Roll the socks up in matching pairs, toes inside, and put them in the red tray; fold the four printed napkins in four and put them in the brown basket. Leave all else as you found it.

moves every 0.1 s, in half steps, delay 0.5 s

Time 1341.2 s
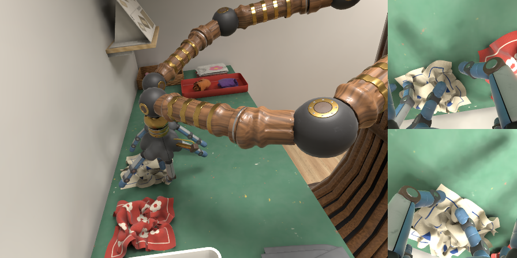C531 R455651460500600498494498400030t500470679i653500651m500520679r359500660e528547530 L459641418494599514541515410040t500529679i646500657m500470679r354500658e551564351

R502502502
R500506500e501504482
R502508500
R502506500502500502500
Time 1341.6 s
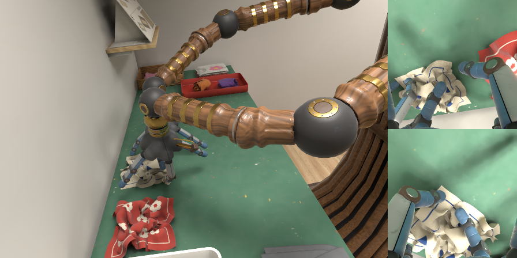C531 R456653460500600500497500400030t500470679i653500651m500520679r359500661e528548529 L459641418494599514541515410040t500529679i646500657m500470679r354500658e551564351

hold
R502500502m500501501
hold
hold
hold
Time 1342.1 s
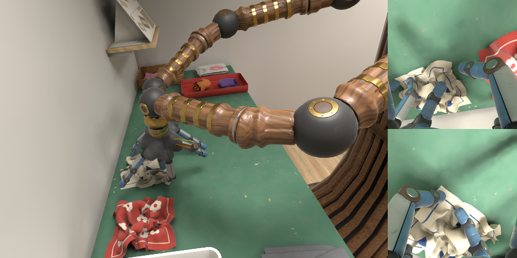C531 R455654460500600500497500400029t500470679i653500651m500519678r359500661e527548527 L459641418494599514541515410040t500529679i646500657m500470679r354500658e551564351

R502500502498500500500
R502500502496500500500
R502500502496500500500
R504500502496500500500
hold
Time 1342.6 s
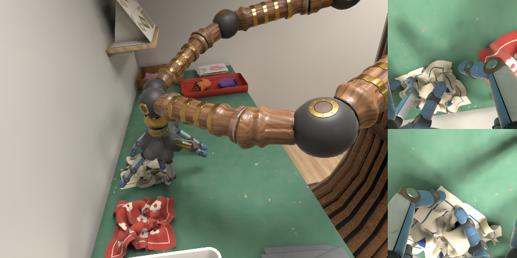C531 R455655459500600500497500400029t500470679i653500651m500518678r359500661e527548527 L459641418494599514541515410040t500529679i646500657m500470679r354500658e551564351

hold
hold
Rt500510502
hold
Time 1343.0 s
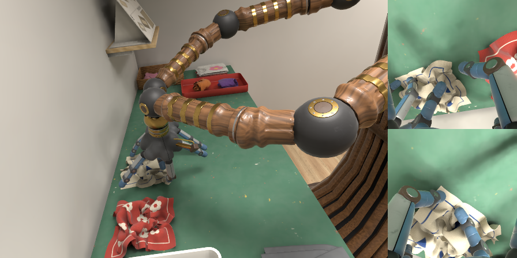C531 R455655459500600497497497400029t500470679i653500651m500518678r359500661e528549529 L459641418494599514541515410040t500529679i646500657m500470679r354500658e551564351

Rt500510501
R502504498t500511500
Rt500511499
Rt500512498
Rt500515496
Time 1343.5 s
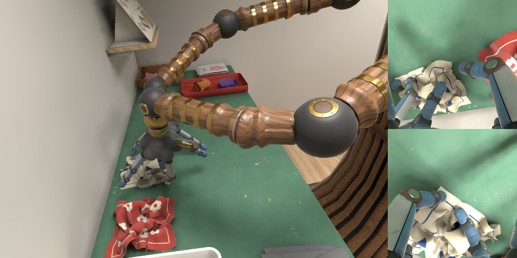C531 R455654460499600498497498400025t500475682i653500651m500519679r359500661e528548530 L460641418494599514541515410040t500529679i646500657m500470679r354500658e551564351

Rt500518492
Rt500516490
Rt500501497
Rt500491503
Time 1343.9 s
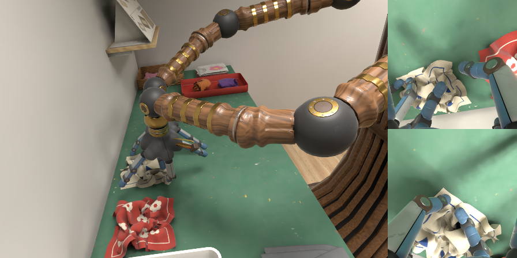C531 R455654460500600498497498400014t500486682i653500651m500519679r359500661e528548529 L459641418494599514541515410040t500529679i646500657m500470679r354500658e551564351

Rt500490505
Rt500493503
hold
hold
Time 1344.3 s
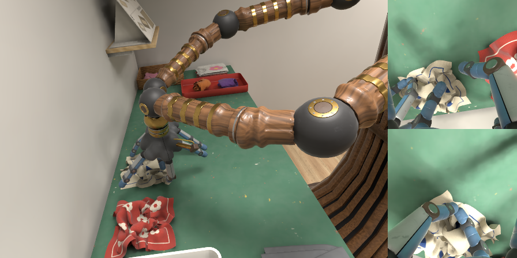C531 R455655459500600497497497400000t500501674i653500651m500518678r359500661e528549529 L459641418494599514541515410040t500529679i646500657m500470679r354500658e551564351

R502496504490502499500
R501492508478504499500
R501488512474506502500
R501488510474506502500
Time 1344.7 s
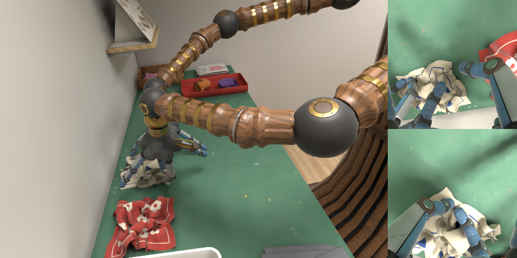C531 R455655459500600497497497400007t500491678i653500651m500518678r359500661e528549530 L459641418494599514541515410040t500529679i646500657m500470679r354500658e551564351

R501488508474506502500
R501492508476506502500
R501500508484504501500
R503510508e502514500
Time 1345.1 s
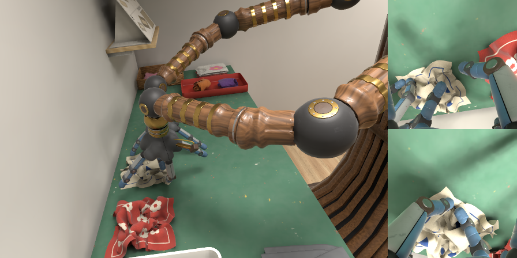C531 R455654460499599485494485401009t500491679i653500651m500519679r359500661e529551539 L459641418494599514541515410040t500529679i646500657m500470679r354500658e551564351

R502512506
R503512508
R505508516
R509502521
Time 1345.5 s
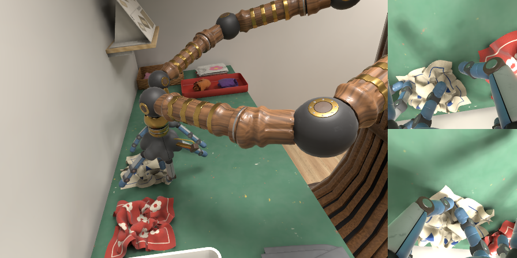C531 R455652461497595470491469405009t500491679i653500651m500519679r359500661e532555549 L459641418494599514541515410040t500529679i646500657m500470679r354500658e551564351

R512500523
R512500523
R510500523
R510500523
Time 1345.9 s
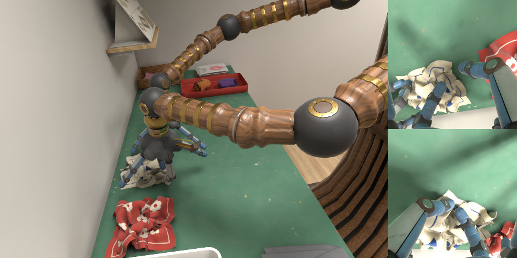C531 R455655463497595469491469405007t500493677i653500651m500519679r359500661e533556551 L459641418494599514541515410040t500529679i646500657m500470679r354500658e551564351

R511500521
R512500523e503498510
R510500523
R510498523
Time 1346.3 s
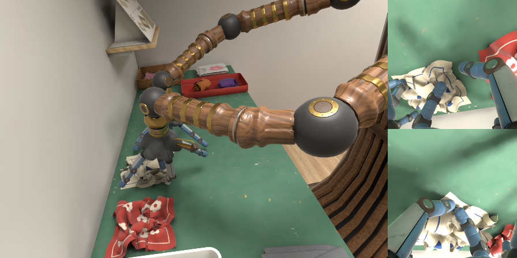C531 R457655468497595469491469405006t500494677i653500651m500519679r359500661e535556556 L459641418494599514541515410040t500529679i646500657m500470679r354500658e551564351

R509490519
R509480513
R507476512
R507478512
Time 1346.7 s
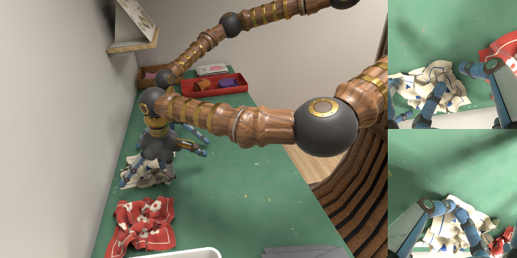C531 R459655473497595469491469405006t500494676i653500651m500519679r359500661e536555561 L459641418494599514541515410040t500529679i646500657m500470679r354500658e551564351

R506486506
hold
hold
hold
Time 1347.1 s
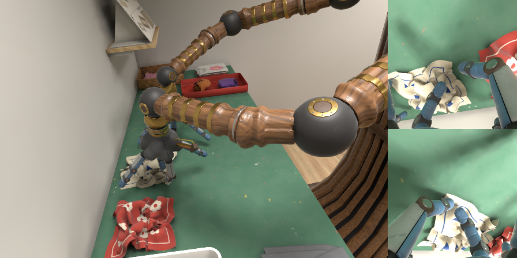C531 R460652476497595469491469405009t500491678i653500651m500519679r359500661e537554565 L459641418494599514541515410040t500529679i646500657m500470679r354500658e551564351

hold
R502496498
hold
hold
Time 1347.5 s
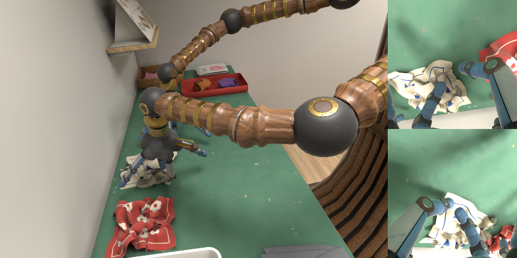C531 R461651477497595469491469405009t500491678i653500651m500519679r359500661e538553566 L459641418494599514541515410040t500529679i646500657m500470679r354500658e551564351

hold
Rm500507500
hold
Rm500507500
Rm500507499
Rm500507499
Rm500507499
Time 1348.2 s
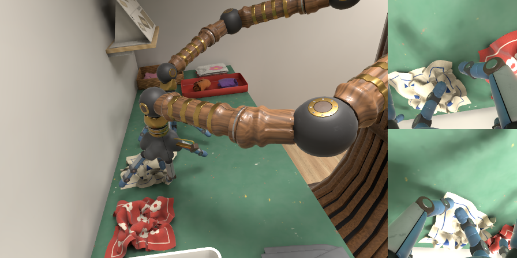C531 R461650477497595469491469405009t500491678i653500651m500519679r359500661e538553566 L459641418494599514541515410040t500529679i646500657m500470679r354500658e551564351

Rm500509500
Rm500510501
Rm500511501
Rm500508501
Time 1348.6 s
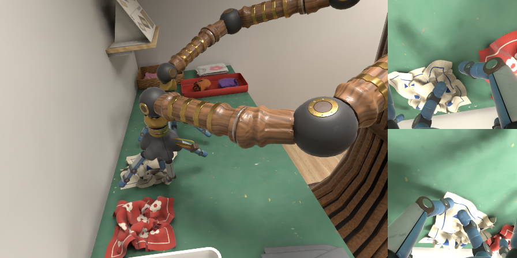C531 R461650477497595469491469405018t500490679i653500651m500528678r359500661e538553566 L459641418494599514541515410040t500529679i646500657m500470679r354500658e551564351

hold
hold
Rt500490500m500493501
hold
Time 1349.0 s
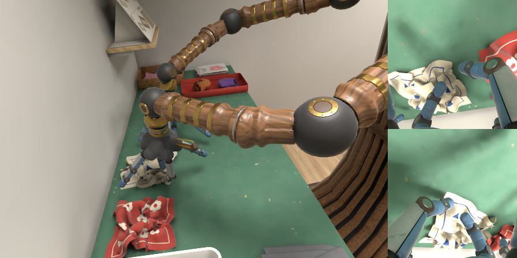C531 R461650477497595469491469405029t500490679i653500651m500539678r359500661e538553566 L459641418494599514541515410040t500529679i646500657m500470679r354500658e551564351

Rt500490499m500493501
Rt500490499m500493501
Rt500489499m500493501
Rt500486501m500493501
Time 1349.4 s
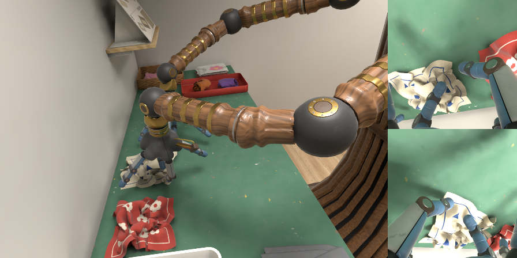C531 R461650477497595469491469405035t500490679i653500651m500544679r359500661e538553566 L459641418494599514541515410040t500529679i646500657m500470679r354500658e551564351

Rt500489501m500493500
Rt500493501m500493500
Rm500493500
Rm500493500
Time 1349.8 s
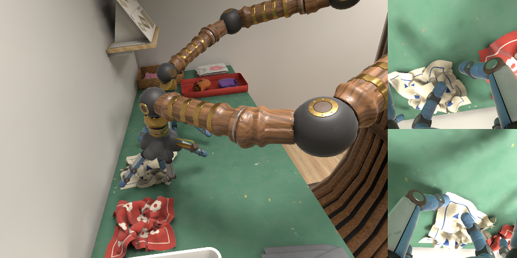C531 R461650477497595469491469405040t500476678i653500651m500536681r359500661e538553566 L459641418494599514541515410040t500529679i646500657m500470679r354500658e551564351

Rm500492499
Rm500492499
Rm500491498 Lt500508500i505500495m500507500r498500498
Rm500493498
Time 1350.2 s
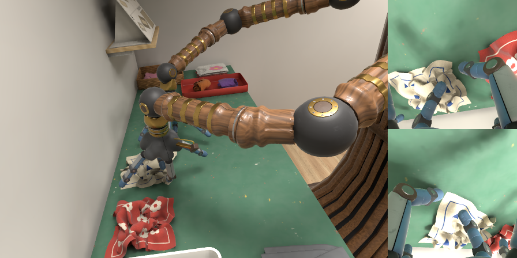C531 R461650477497595469491469405045t500463679i653500651m500527681r359500661e538553566 L459641418494599514541515410040t500529679i646500657m500470679r354500658e551564351

Li504500496m500507500r499500498
Lm500507500
Li501500499m500507500r502500501
Rm500499500 Li501500499m500507500r505500503
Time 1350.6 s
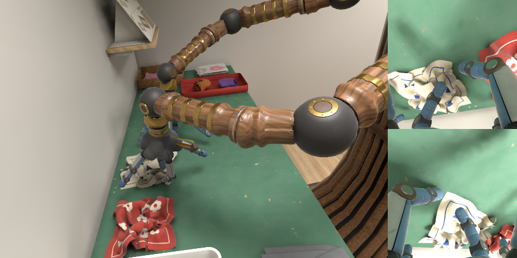C531 R461650477497595469491469405036t500463679i653500651m500519681r359500661e538553566 L459641418494599514541515410040t500529679i646500657m500470679r354500658e551564351

Lm500508499r505500503
Li501500499r504500502
hold
hold
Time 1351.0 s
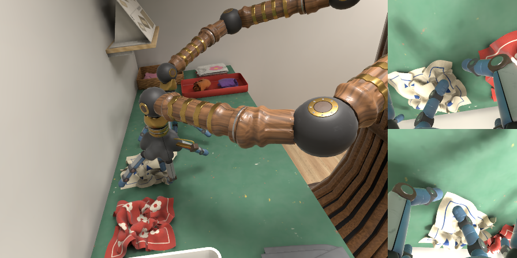C531 R461650477497595469491469405031t500463679i653500651m500513679r359500661e538553566 L459641418494599514541515410039t500537679i651500653m500479680r354500657e551564351

R499498490508508497500 L503502512498512500500r498500499
R497498482518514497500 L502506526494522498500
R494498476522516497500 L502508532492526499500
R495500478522518497500e471476428 L502508530492528499500
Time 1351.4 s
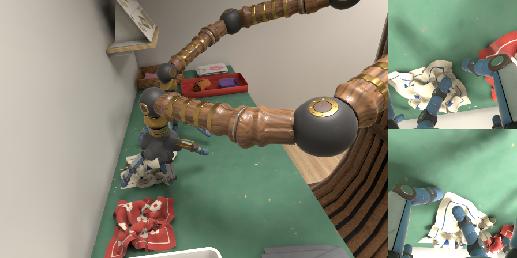C531 R461650477497595469491469405030t500463679i653500651m500512679r359500661e538553566 L459641418494599514541515410031t500537679i652500652m500487679r361500661e551564351

R497500478520518497500 L502508530494528498500
R497496478520516497500 L502508532494526498500
R497498478522516495500 L502508530492526499500
R495500478520514495500 L502508528492524501500e481490543
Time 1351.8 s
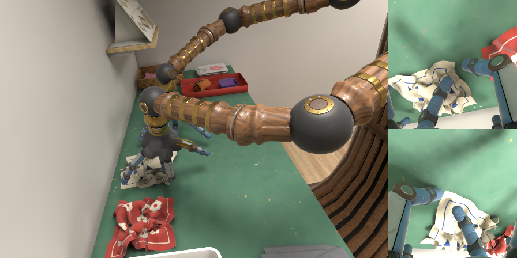C531 R460650475497597477484477404030t500463679i653500651m500512679r359500661e534549558 L459643422496599511531512406030t500537679i652500651m500488679r360500660e548563356

R497502488512508497500 L503510518496514500500
R502502496 L502512506496506500500
L504512502
R502502502500500502500 L504512504498500500500
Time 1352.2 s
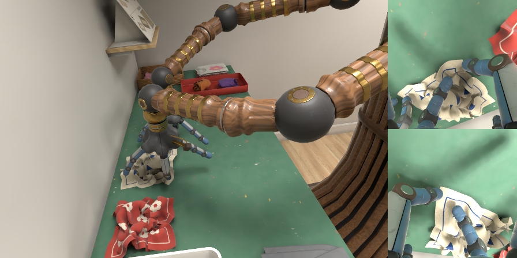C531 R458651470499600492470492405030t500463679i653500651m500512679r359500661e529545544 L460645429499600507510507401030t500537679i652500651m500488679r360500660e545562364

R502502502 L502514500498498500500
R502504500 L502516500496498500500
R502502500 L502514500
R504502500 L502512500
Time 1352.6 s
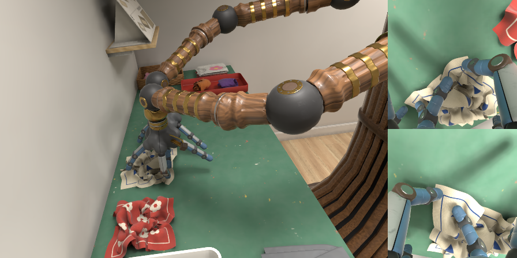C531 R458652468501600500465500406030t500463679i653500651m500512679r359500661e528545538 L460648431500600503500503400030t500537679i652500651m500488679r360500660e543562368

L502506500498500502500
hold
hold
hold
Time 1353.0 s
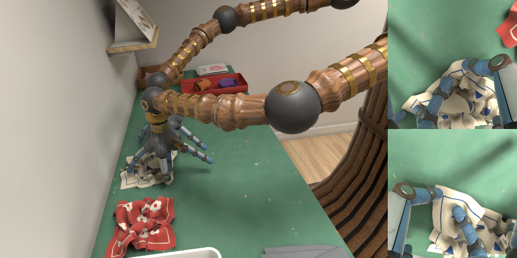C531 R457653468500600500465500406030t500463679i653500651m500512679r359500661e528546538 L460651431500600501501501400030t500537679i652500651m500488679r360500660e543563370

R500502500 L502504500
R500506502502500500500 L502508500502502498500
R502508502 L502508500
R502508500 L502508500
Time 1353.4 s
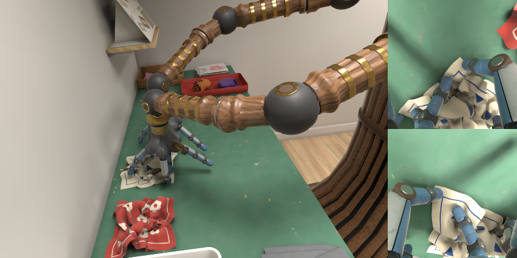C531 R458653468500600500465500406030t500463679i653500651m500512679r359500661e528546538 L460653431500600500501500400030t500537679i652500651m500488679r360500660e543564370

R502504500
hold
hold
Rt500510502 Lt500500499
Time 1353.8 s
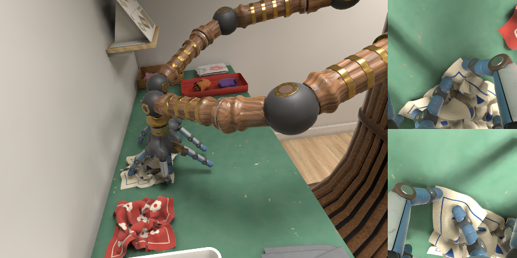C531 R457654469500600501465501406030t500463679i653500651m500512679r359500661e528547537 L459654431501600501500501400030t500537679i652500651m500488679r360500660e543564371

hold
Rt500510502
R502504498500500500500t500511500
Rt500512500 Lt500500501
Rt500513499
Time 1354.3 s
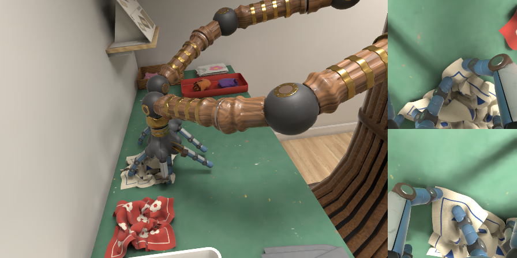C531 R457655469500600501465501406028t500464679i653500651m500512679r359500661e528547537 L459655431500600501500501400029t500537679i652500651m500488679r360500660e543565371

Rt500514498
Rt500514497
Rt500517495
Rt500521490
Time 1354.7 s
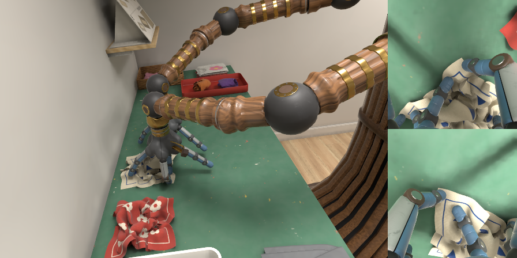C531 R457654470501600502465502406019t500473683i653500651m500512679r359500661e528547536 L460655432500600501500501400029t500537678i652500651m499489678r360500660e543565371

Rt500524485 Lt500500499
Rt500517487
Rt500507494
Rt500501498 Lt500501501
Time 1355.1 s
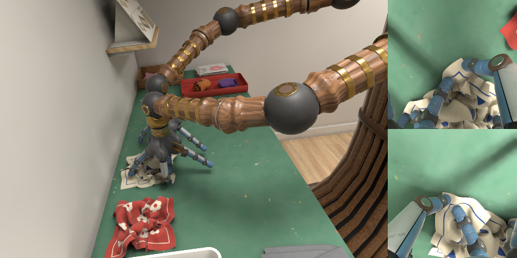C531 R457654470501600502465502406006t500487682i653500651m500512679r359500661e528547536 L460655432501600501500501400028t500536679i652500651m499489678r360500660e543565371

Rt500497501 Lt500494501
Lt500491503
R502502498t500498501 Lt500490502
Lt500490501
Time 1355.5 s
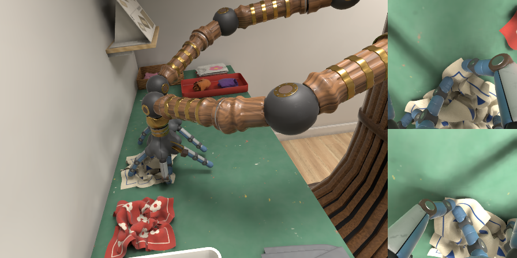C531 R457655469500600501465501406000t500497676i653500651m500514679r359500661e528547536 L459655432501600501500501400028t500536678i652500651m500489678r360500660e543565371

Lt500489500
Lt500488499
Lt500487498
Lt500486498
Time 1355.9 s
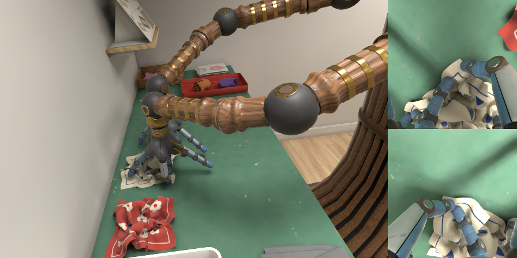C531 R457655469500600501465501406000t500493677i653500651m500511678r359500661e528548536 L459654430500600500501500400024t500531681i652500651m500488679r360500660e543564371

Lt500486497
Lt500485496
Lt500479490
Lt500481488
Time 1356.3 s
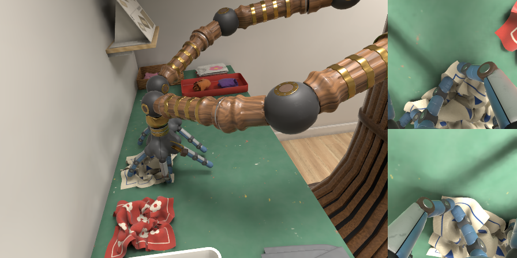C531 R457655469500600501465501406000t500492678i653500651m500511678r359500661e528548536 L459654430500600499501499400014t500522682i652500651m500488679r360500660e543564371

Lt500485488
Lt500493493
Lt500500498m500504499
Lt500502500m500506498
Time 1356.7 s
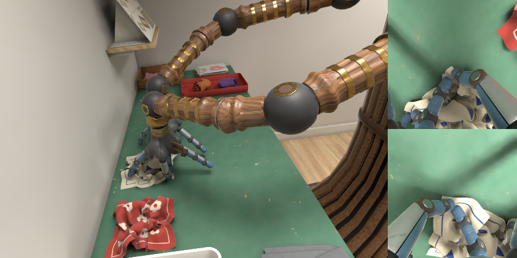C531 R457655469500600501465501406000t500492678i653500651m500511678r359500661e528548536 L459655431500600500500500400000t500507680i652500651m500487679r360500660e543564371

Ri501500499 Lt500501501i501500499m500507498
hold
Lm501506497
hold
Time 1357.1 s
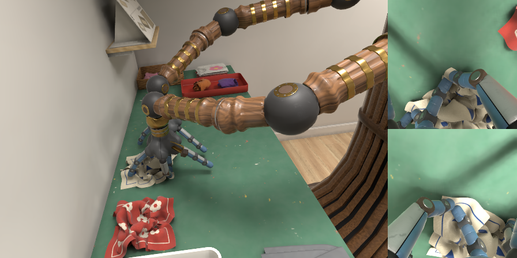C531 R457655469500600501465501406000t500492678i653500651m500511678r359500661e528548536 L459655431500600501500501400000t500506677i652500651m500486679r360500660e543565371

Lt500499499m501503497
Lm501501498
Lm501500498
hold
Lm502501499
Lt500498499m501513492
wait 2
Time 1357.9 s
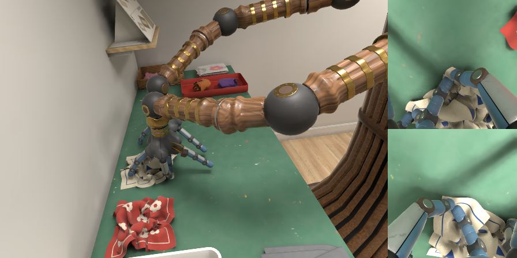C531 R457655469500600501465501406000t500492678i653500650m500511678r359500661e528548536 L459655431501600501500501400001t500507677i653500651m500487678r360500660e543565371

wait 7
Rt500502498m500497499
Rt500502499m500489493
hold
hold
Rm500492494
hold
hold
hold
Rt500502499m500491495
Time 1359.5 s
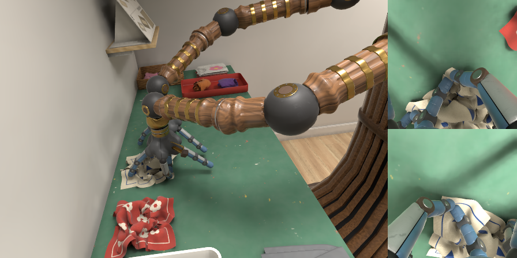C531 R457655469500600501465501406000t500493677i653500650m500507676r359500661e528548536 L459655431501600501500501400000t500507677i653500651m500488678r360500660e543565371

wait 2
R504492502 L504492496
R504486502 L503486490
R502482500 L503482488
R502482498e497494488 L503482490
R502482500e497490490 L503484488
R502484500 L503486488
R502490500 L504490494
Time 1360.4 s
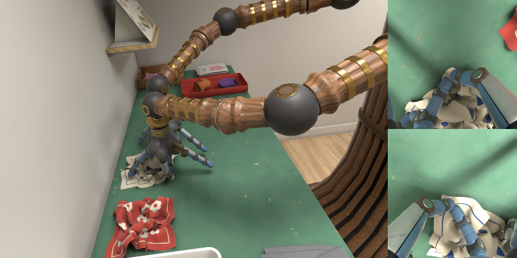C531 R457654469500600501465501406000t500492678i653500650m500507676r359500661e528547537 L460654430500600501500501400000t500508678i653500651m500489677r360500660e543564370

L502494500
hold
hold
hold
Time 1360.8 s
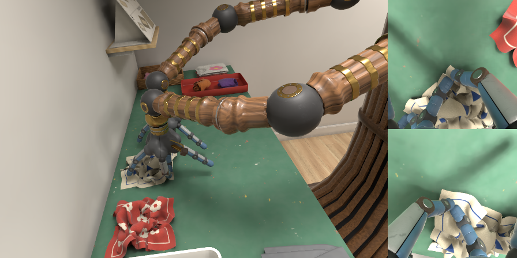C531 R457651469500600501465501406000t500492678i653500650m500507676r359500661e528544537 L460651428500600501500501400000t500509678i653500651m501489677r360500660e544563367

hold
hold
R502498502
hold
hold
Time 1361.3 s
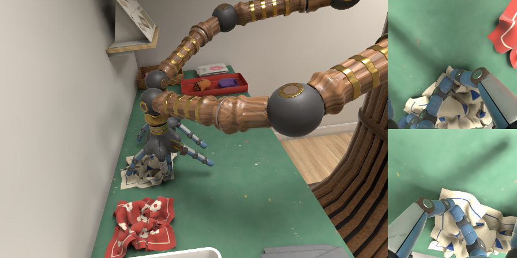C531 R457650469500600501465501406000t500492678i653500650m500507676r359500661e528544537 L460650428501600501500501400000t500509678i653500651m501490676r360500660e544563367

hold
hold
hold
hold
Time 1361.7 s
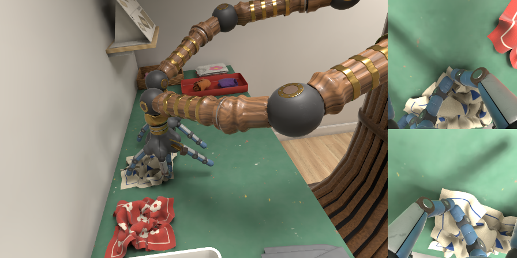C531 R457650469500600501465501406000t500492678i653500650m500507676r359500661e528544537 L460650428501600501500501400000t500509678i653500651m501490676r360500660e544563367

hold
hold
hold
hold
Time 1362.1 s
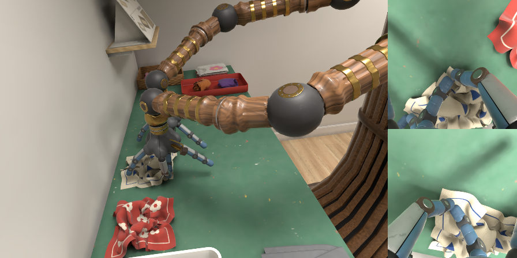C531 R457650469500600501465501406000t500492678i653500650m500507676r359500661e528544537 L460650428501600501500501400000t500509678i653500651m502490676r360500660e544563367

hold
hold
hold
hold
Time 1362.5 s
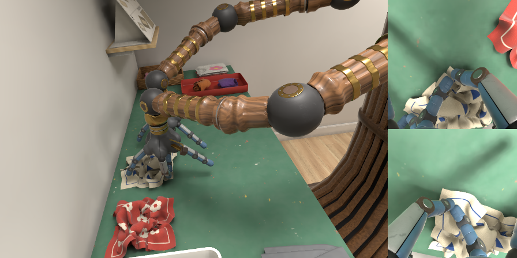C531 R457650469500600501465501406000t500492678i653500650m500507676r359500661e528544537 L460650428501600501500501400000t500510679i653500651m502491676r360500660e544563367

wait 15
Ri499500501
hold
Ri499500501
Ri498500502
Ri498500502
Ri498500502
Ri498500502
Ri498500502
hold
Rt500499500m500496498
Rt500490500m500505503
